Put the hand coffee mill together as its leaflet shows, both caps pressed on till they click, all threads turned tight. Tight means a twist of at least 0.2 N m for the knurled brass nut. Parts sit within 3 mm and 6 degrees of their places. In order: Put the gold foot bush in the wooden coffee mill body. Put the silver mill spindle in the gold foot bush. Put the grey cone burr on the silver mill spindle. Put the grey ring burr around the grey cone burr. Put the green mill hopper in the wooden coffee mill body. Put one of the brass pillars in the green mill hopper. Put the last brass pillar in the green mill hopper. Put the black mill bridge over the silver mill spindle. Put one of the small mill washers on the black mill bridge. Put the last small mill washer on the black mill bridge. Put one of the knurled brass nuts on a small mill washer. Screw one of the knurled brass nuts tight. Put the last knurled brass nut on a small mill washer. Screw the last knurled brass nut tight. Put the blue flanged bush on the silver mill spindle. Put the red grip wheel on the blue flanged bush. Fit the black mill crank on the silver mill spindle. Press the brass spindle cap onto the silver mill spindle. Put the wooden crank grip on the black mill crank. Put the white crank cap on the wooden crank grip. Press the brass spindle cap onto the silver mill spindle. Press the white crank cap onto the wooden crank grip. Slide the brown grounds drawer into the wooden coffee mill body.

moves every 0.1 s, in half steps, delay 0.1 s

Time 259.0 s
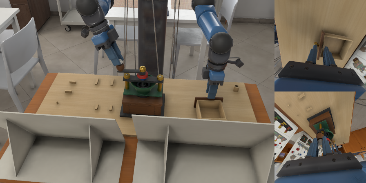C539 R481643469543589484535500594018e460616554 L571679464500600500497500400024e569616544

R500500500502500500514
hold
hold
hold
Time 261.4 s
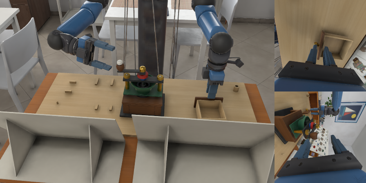C539 R475641471593512466516402510070e452618563 L571678464500600500497500400024e569616544

R523514494510500486500
R527504491503500495500
hold
hold
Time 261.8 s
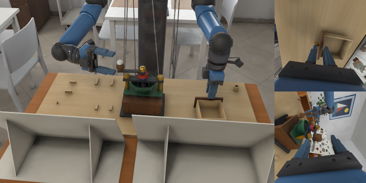C539 R477646471594502465502400500070e452617560 L571679464500600500497500400024e569616544

hold
R502500500
R513498496
R527498489500498500500
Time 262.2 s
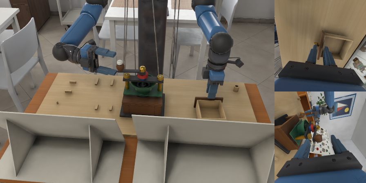C539 R478646471594502465502400500070e452617561 L571678464500600500497500400024e569616544

R530498489
R529498489498498500460
R517500493498500500460
R508500497500500500460
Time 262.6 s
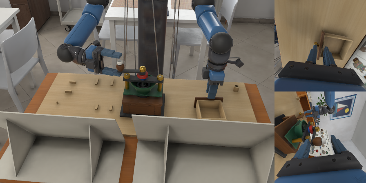C539 R484646468594502466502400500070e453617559 L571679464500600500497500400024e569616544

hold
R500498500500500500460
R500500500500500500460
R498498500500500500460
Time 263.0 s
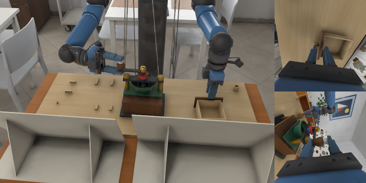C539 R485646468594502466502400500046e454617559 L571679464500600500497500400024e569616544

R498498500500500500460
R500498500500500500460
hold
hold
hold
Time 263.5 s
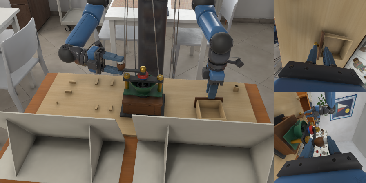C539 R485646468594503466503400500046e454617559 L571679464500600500497500400024e569616544

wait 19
L500502500
R498500502 L498510500
L496520501
R498502500 L496522501
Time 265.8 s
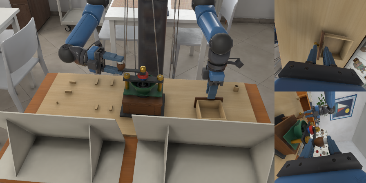C539 R485646468594502466502400500046e454617559 L571680464500600500497500400024e569616543

R498502500500500500522 L498518498498500500476
hold
L500502502
hold
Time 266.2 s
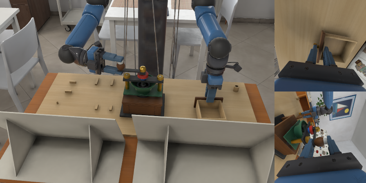C539 R485646468594502466502400500048e453617559 L571683464500600500497500400024e569616543

hold
hold
R496500503 L500496500
R475500510 L496476503
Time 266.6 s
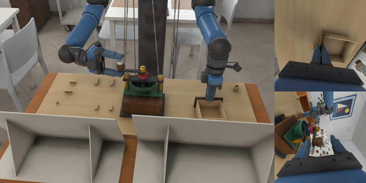C539 R485646468594502466502400500068e453617559 L571683464500600500497500400008e569616544

R451498519 L491452508
R428490527500500500503 L477432528500502500500
R418486533 L458422548500504500500
R432494528 L442426565502504500500
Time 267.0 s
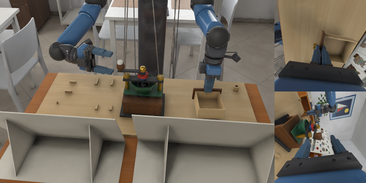C539 R472645472594502466502400500068e451617560 L567672468500600499496499400008e569617547

R454502518 L434438575502504500500
R479502508 L429452582500504500500
R496502501 L425462584500506502500
L424476585502506502500
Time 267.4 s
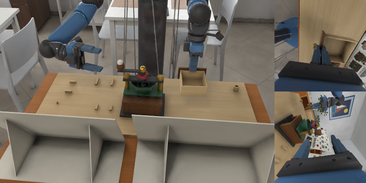C539 R464645475594502466502400500071e448617560 L552659485501600499492499400008e566619560

L422488587502506502500
L418504588502506502500
L418518586500506500500
L419534579500506500500
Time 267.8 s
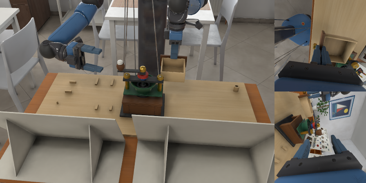C539 R464646475594502466502400500071e448617559 L534658503501600500488500401008e568620571

L421548571500506502500
L427564558502506502500
L434574542500506502500
L449566519500504502500
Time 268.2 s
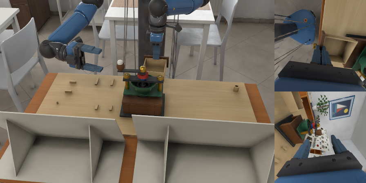C539 R464646475594502466502400500071e448617560 L518670518501600500483500401008e571620576

L466550494500502502500
L481528473
L492508467
L498500478
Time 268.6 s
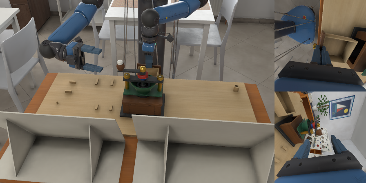C539 R464646475594502466502400500071e448617560 L511679514500600501481501402008e567620571

hold
R500498502 L500498500
hold
hold
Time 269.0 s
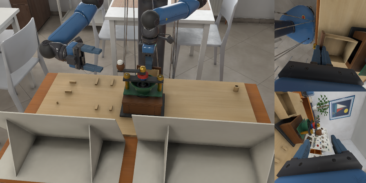C539 R464645475594502466502400500071e448617560 L512679514500600500481500402008e567620571

hold
L500500498500502500500
L501502494500504502500
L503504491
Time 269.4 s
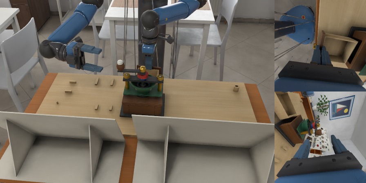C539 R464645475594502466502400500071e448617560 L511679513500600500480500402008e567620571

L500502490
L500500490
L500498490
L502498489
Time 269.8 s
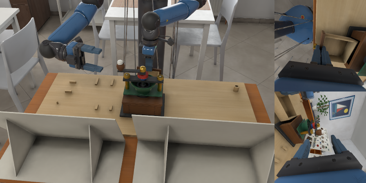C539 R464645475594502466502400500071e448617560 L512680511500600501480501402008e566620570

L502498489
L502498489
L500498490
L496500490500496500500
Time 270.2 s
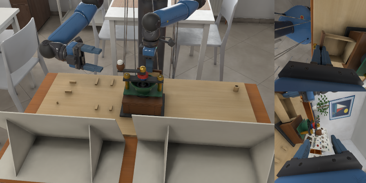C539 R464645475594502466502400500071e448617560 L512680508499600501479501402008e565620568

L494500491500494500500
L495498493500494500500
L495498497
L498498498498498500500
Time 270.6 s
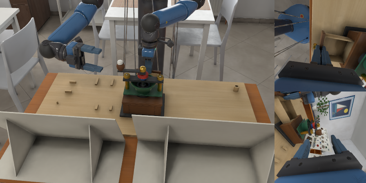C539 R464645475594502466502400500071e448617560 L511680507499600501483501401008e564620567

hold
hold
L494498491500496500500
L487500482500490500500
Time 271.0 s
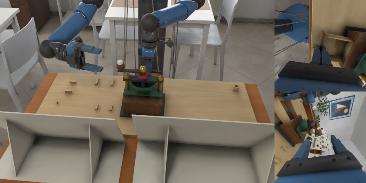C539 R464645475594502466502400500071e448617560 L510680506499600500484500401008e564620567

L487500474500490500500
L490498467500494500500
L491498461
L495498458
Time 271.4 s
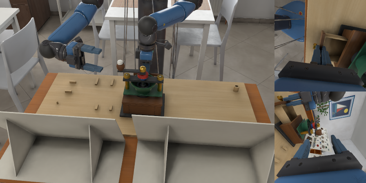C539 R464645475594502466502400500071e448617560 L508680500499600501490501401008e560619562

L497500462
L496500466
L496500468
L497502472500500500512
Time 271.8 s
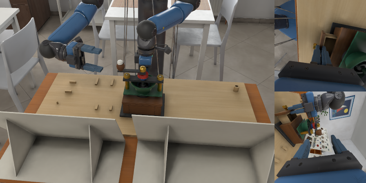C539 R464645475594502466502400500071e448617560 L507680491499600501490501401008e555617554

L497502484
hold
L500500500
hold
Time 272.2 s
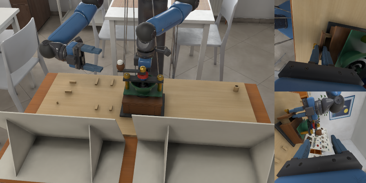C539 R464645475594502466502400500071e448617560 L507681489500600501490501401020e554617553

hold
L500496500
L500482500
L501470504
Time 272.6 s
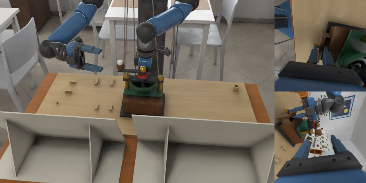C539 R464645475594502466502400500071e448617560 L507680489499600501490501401020e554617553

L503478520
L504492536
L505502540
L503508530
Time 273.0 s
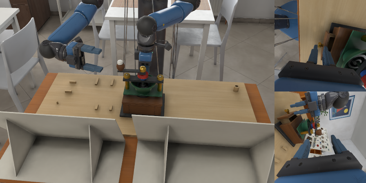C539 R464646475594502466502400500071e448617560 L507676494499600501490501401020e556618556

L501520516
L499528504
L498520490
L498506478
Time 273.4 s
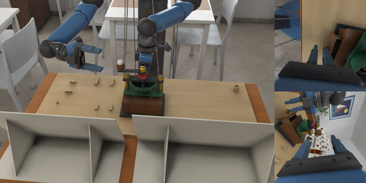C539 R464645475594502466502400500071e448617560 L507681497500600501490501401020e558619559

L498500476
L498500478
L499500484
L500498488
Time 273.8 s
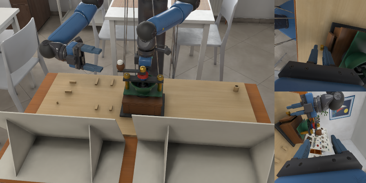C539 R464645475594502466502400500071e448617560 L507681492500600501490501401020e555618555

L498498488
L499500492
L499500496
L500498500
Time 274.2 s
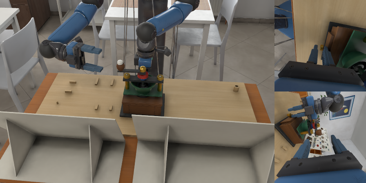C539 R464645475594502466502400500071e448617560 L507681490499600501490501401020e554617553

L503490518498494500500
L509478537500484500500
L520472545500466500500
L532468543500450500500
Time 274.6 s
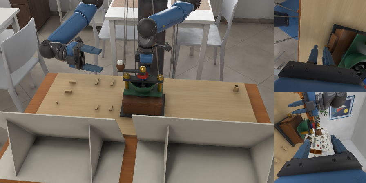C539 R464646475594502466502400500071e448617560 L508678495499600501499501400020e557618557

L541472535500440500500
L543478527502438500530
L544482521502438498500
L542482517502436498500
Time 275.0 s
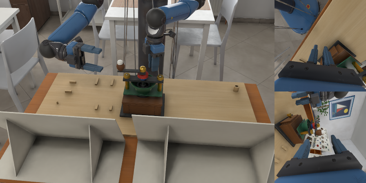C539 R464645476594502466502400500071e448617560 L517672502499600500543501410020e563620565

L539484515500436500500
L540486517500438500500
L542486519502438498500
L540486517500438498500
